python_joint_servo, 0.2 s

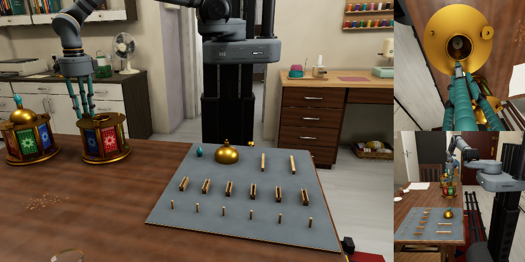R joints 21 55 63 68 -16 57 154, 320 -514 155, 0 -1 -100, 90 43 -1, 33. Torso joints 858. Base. Camera 1176 -22 430, -92 -10 -37, -9 100 -4
arm.servo_j([0.369, 0.955, 1.092, 1.194, -0.271, 0.992, 2.688])
arm.gripper.move(0.033)
torso.move(0.858)
base.move(0.000, 0.000, 0.000)

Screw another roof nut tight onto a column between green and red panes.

arm.servo_j([0.419, 0.898, 1.071, 1.242, -0.257, 0.958, 2.219])
arm.gripper.move(0.039)
